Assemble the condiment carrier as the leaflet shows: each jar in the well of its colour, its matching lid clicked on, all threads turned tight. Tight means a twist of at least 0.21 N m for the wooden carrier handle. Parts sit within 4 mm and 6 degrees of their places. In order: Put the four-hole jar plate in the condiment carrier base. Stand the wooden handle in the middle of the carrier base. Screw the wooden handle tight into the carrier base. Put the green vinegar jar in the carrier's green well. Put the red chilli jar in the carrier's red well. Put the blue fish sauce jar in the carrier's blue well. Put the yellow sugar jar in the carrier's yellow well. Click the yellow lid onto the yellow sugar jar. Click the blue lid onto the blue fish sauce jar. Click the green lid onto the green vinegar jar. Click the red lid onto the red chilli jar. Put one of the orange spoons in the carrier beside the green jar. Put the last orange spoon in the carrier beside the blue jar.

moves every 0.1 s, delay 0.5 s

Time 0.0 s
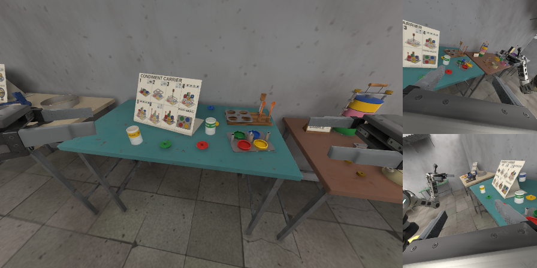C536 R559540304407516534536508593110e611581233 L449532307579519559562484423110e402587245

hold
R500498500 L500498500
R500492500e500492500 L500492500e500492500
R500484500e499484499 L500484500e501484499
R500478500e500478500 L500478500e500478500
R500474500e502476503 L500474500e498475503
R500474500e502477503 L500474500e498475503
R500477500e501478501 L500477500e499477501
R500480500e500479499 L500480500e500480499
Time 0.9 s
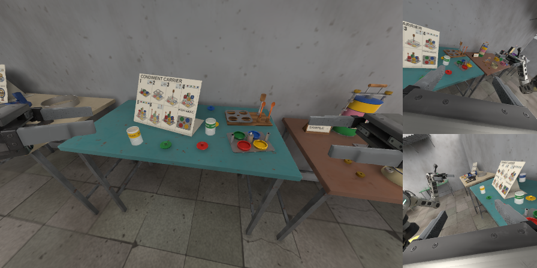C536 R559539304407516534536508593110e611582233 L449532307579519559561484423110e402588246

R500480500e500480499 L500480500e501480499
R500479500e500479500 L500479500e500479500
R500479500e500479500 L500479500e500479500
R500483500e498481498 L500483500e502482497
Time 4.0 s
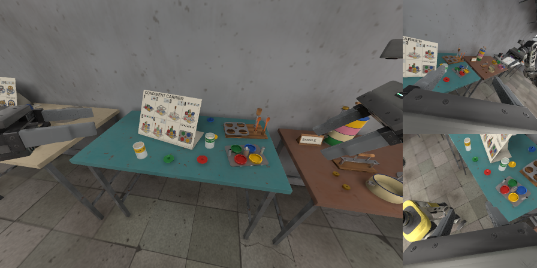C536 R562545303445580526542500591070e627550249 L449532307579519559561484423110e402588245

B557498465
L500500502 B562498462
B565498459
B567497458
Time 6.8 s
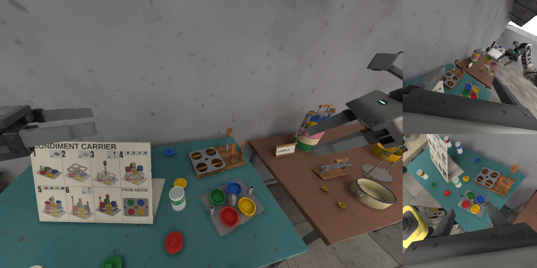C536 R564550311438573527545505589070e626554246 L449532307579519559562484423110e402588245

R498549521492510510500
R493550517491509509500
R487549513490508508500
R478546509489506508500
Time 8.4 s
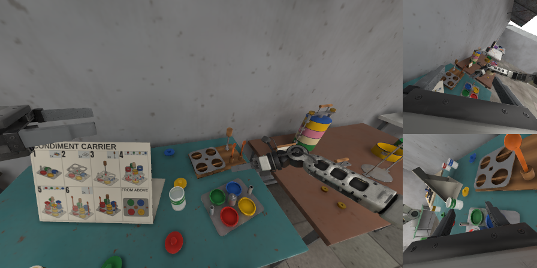C536 R532609339414549514546562563070e613573267 L449532307579519559562484423110e402587245

R494507551519491470500
R508517548513499473500
R516526539506505479500
R517527526501507486500
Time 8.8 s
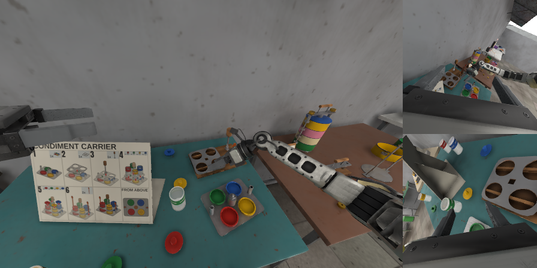C536 R511610345423564502538543582070e596577287 L449532307579519559562484423110e402587245

R513521515498506492500
R508512506
R503504502500502499500
R501501500
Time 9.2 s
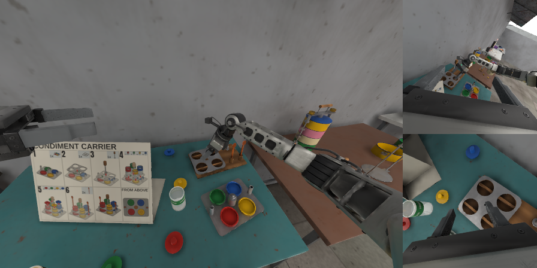C536 R507614365455588512535505593070e579570304 L450532307579519559562484423110e402588245

hold
hold
hold
R497510501
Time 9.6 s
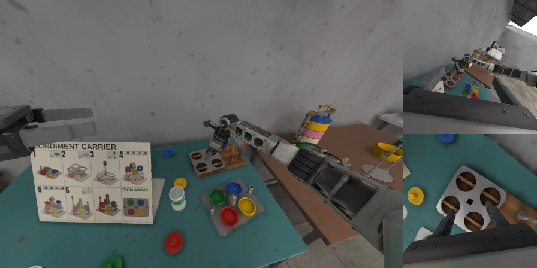C536 R512622373469594514542500591070e572568307 L449532307579519559562484423110e402588245

R493519501
R491524502
R492523503
R494519502
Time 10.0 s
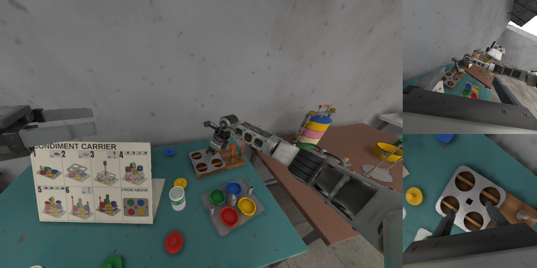C536 R512623373469594515543500590070e572568307 L449532307579519559562484423110e402588245

R495514502
R497508501
hold
hold
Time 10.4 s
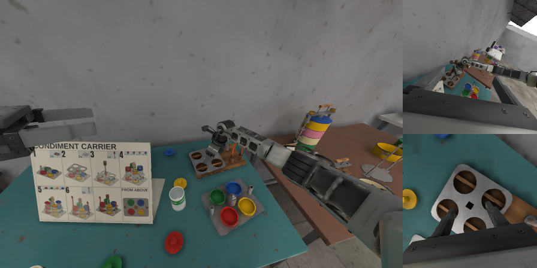C536 R510630374469594515543500590070e568570307 L449532307579519559562484423110e402588245

R500500500500500500481
hold
R500500500
hold
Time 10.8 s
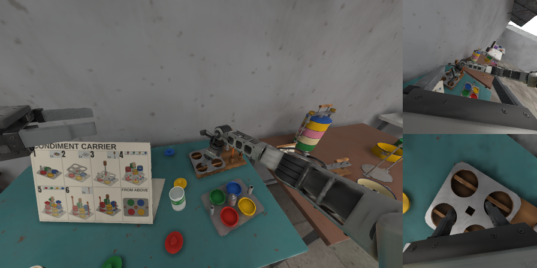C536 R508636374469594515543500590070e564572307 L449532307579519559562484423110e402588245

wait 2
R500489500
R501477498500500501500
R501465489500499501500e521497497
R504462478500498501500
R507465469500497501500
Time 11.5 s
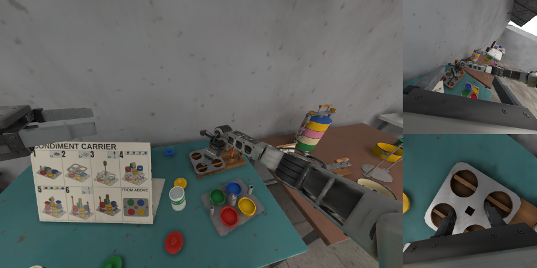C536 R508636374469594515543500590062e564572307 L449532307579519559562484423110e402588245

R510471463500497501500
R514480457500497501500
R517488455
R520497454499498500500
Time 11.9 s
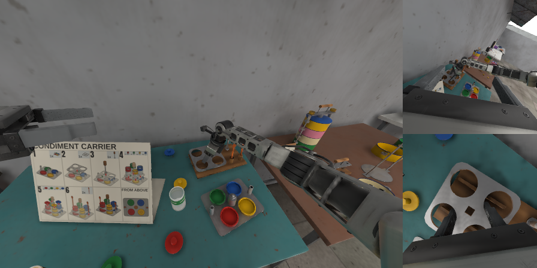C536 R508627372468594515543500590062e569570306 L449532307579519559561484423110e402588245

R522504455499497500500
R523509456499497500500
R523512457499498499500
R523514460499498499500
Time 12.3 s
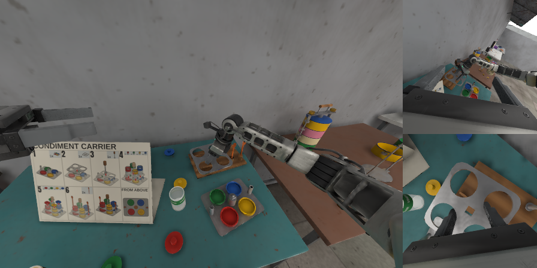C536 R512614357467593515539499592062e584570301 L449532307579519559561484423110e402587245

R521515463499498499500
R517512472
R512508481499499499500
R506504490
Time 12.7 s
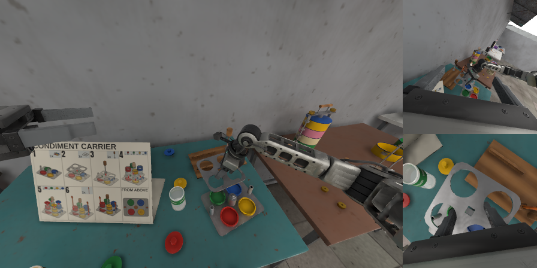C536 R521615338466593513536500593062e600569291 L449532307579519559561484423110e402587245

hold
hold
hold
hold
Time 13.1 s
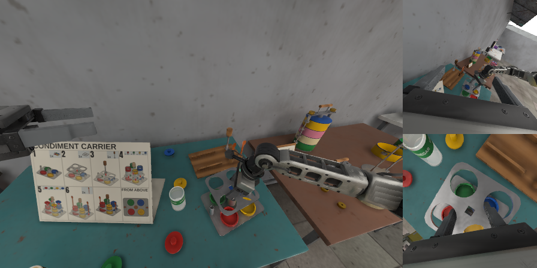C536 R530621322467594512534500594062e610565280 L449532307579519559561484423110e402587245

R500505499501499500500
R501510499
R501513499
R500513499
R500512499
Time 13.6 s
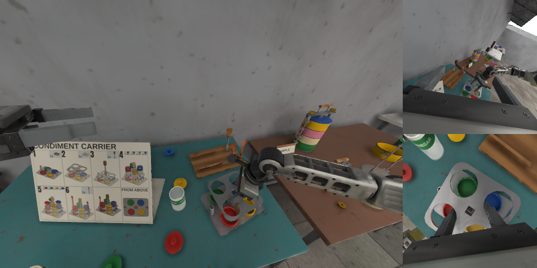C536 R531622320468594511533500594062e612564279 L449532307579519559561484423110e402587245

R500511500
R500507500
hold
hold
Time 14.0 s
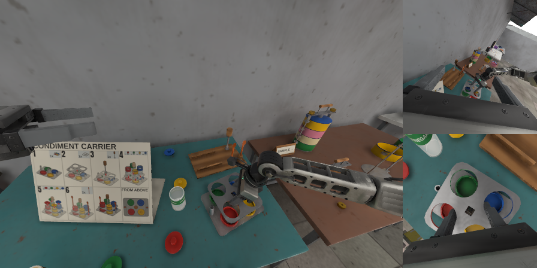C536 R532626320468594511533500595062e612565278 L449532307579519559562484423110e402587245

hold
hold
R500502500500500500510
hold
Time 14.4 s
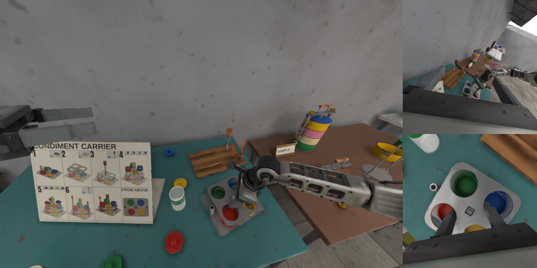C536 R532630320468594512533500595062e611567278 L449532307579519559562484423110e402587245

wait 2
R500493500
R500481501500501500500
R501468507500506500500
R502460517500512500500
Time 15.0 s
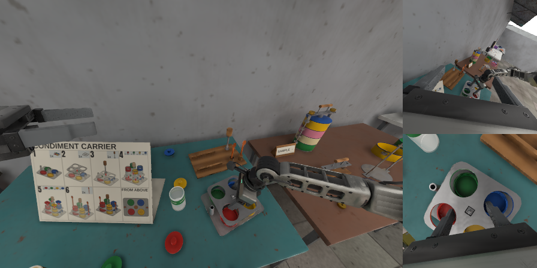C536 R532630319468594511533500595072e611567278 L449532307579519559562484423110e402587245

R503458528500515500500
R504461535500517500500
R505465541500518500490
R505468544500518500500
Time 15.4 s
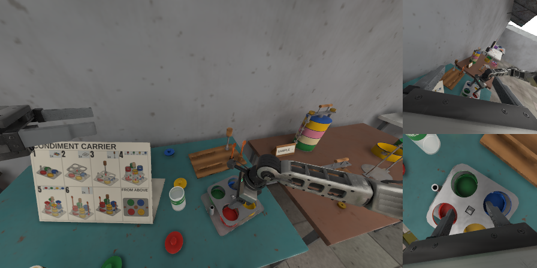C536 R531627320468594512533500594072e612566278 L449532307579519559561484423110e402587245

R505471547500517500500
R505475549500517500500
R506480551500517500500
R507485552500518500500
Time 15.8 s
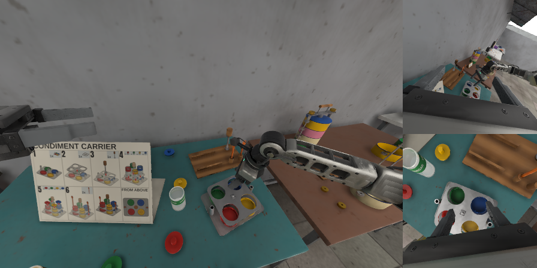C536 R533610330471594518552499585072e610562283 L449532307579519559562484423110e402587245

R507490553501518500500
R506495554501517500500
R506500554501517500500
R506504552501517499500
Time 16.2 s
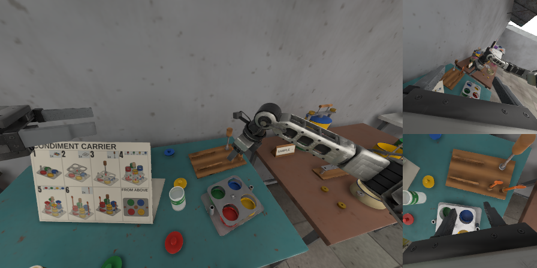C536 R535597350476594525572500569062e603562292 L449532307579519559562484423110e402587245

R506507544501515499500
R505507533501511500500
R503505521501507500500
hold
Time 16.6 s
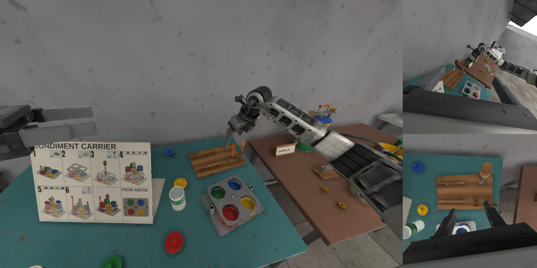C536 R538592373483594530588501548062e591560303 L449532307579519559562484423110e402587245

hold
hold
hold
hold
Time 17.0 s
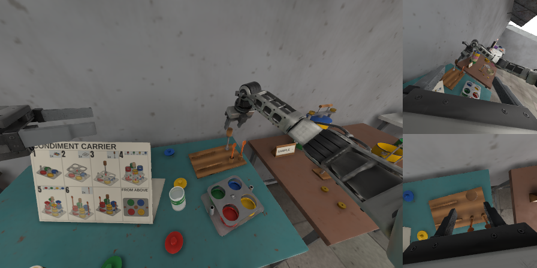C536 R541594392490594532596501528062e578556310 L449532307579519559562484423110e402587245

R500511505
R499522510499500499500
R498527511
R497526510
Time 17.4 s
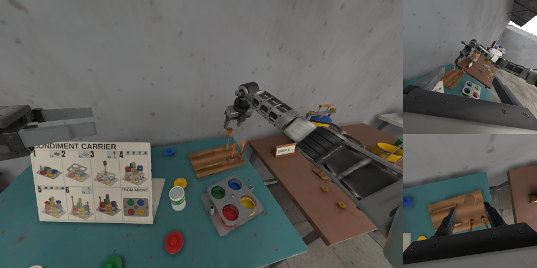C536 R541594394491594533597500525062e576555311 L449532307579519559562484423110e402587245

R498522508
R499517506
R499509504
hold
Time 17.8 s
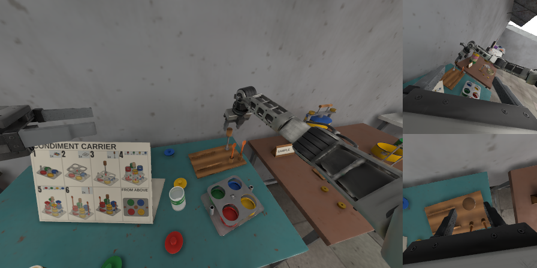C536 R540601396492594532597500525062e573556312 L449532307579519559562484423110e402587245

hold
R501499500500500500460
R501500500500500500460
R500500500500500500469
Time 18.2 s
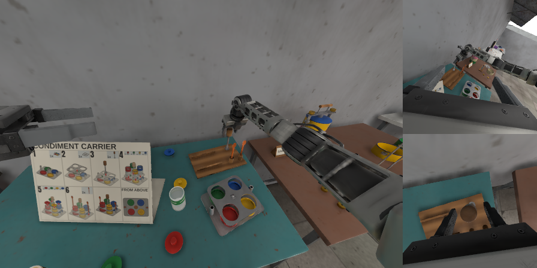C536 R540609399492594532597500526062e567557313 L449532307579519559562484423110e402587245

hold
hold
hold
R500487500
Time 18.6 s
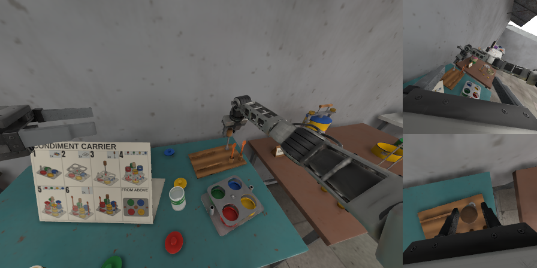C536 R540609400492594533597500526036e566557313 L449532307579519559562484423110e402587245

R498474498500499500500
R489463492500497500500
R477463484500496500500
R467469476500495500500
R461479471500495501500
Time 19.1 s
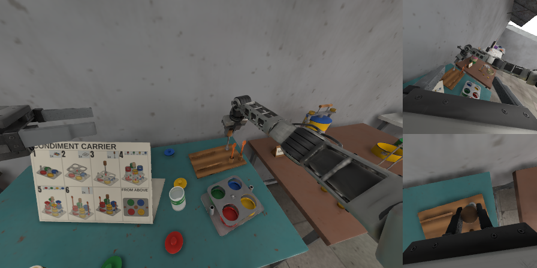C536 R540609400492594532597500526031e566557313 L449532307579519559562484423110e402587245

R458489469500495500500
R456495468500495500500
R456502469499495500500e487512498
R459505471499495500500
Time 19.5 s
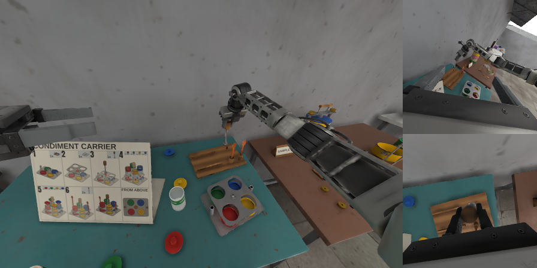C536 R533594395491594533595499530031e570554313 L449532307579519559561484423110e402587245

R468506477500496501500
R478505484500497500500
R489503492
R496500497
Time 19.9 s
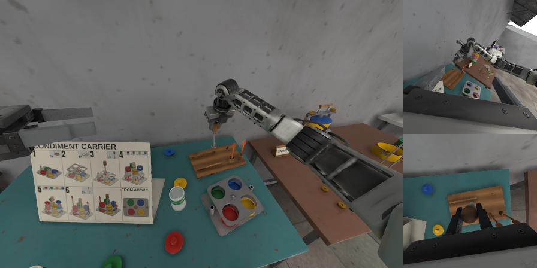C536 R515590382488594532593499537031e569556313 L449532307579519559561484423110e402587245

R500500500
hold
B499500499
B497500493
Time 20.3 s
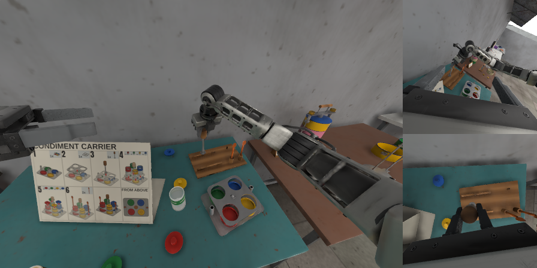C536 R502592373486594531591499542031e564560312 L449532307579519559562484423110e402588245

B492500480
B487500465
R502499499 B481501451
R502499499 L502500500 B477501441
B474502433
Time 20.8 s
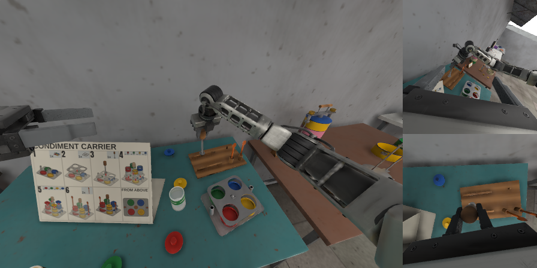C536 R502593373486594531591499542031e564560312 L449532307579519559561484423110e402588245

R501499500 B473502428
R501500500 B472502426
B473502427
B474502432
